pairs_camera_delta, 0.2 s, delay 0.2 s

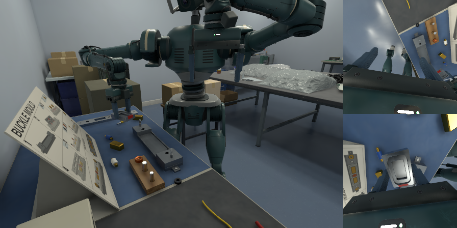R -217 -2 798, 3 93 37, 56 -32 77, 58. L 118 -102 493, 3 93 36, -99 -4 17, 110. Base. Camera 1188, -3 -93 -36

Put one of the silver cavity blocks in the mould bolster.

R: position x=+83 y=+12 z=-39 rotation rx=+0.2 ry=+13.8 rz=+5.3 grip=-10 | L: position x=+0 y=+0 z=+0 rotation rx=+0.0 ry=+0.0 rz=+0.1 | base forward=+0 left=+0 turn_left=+0.0
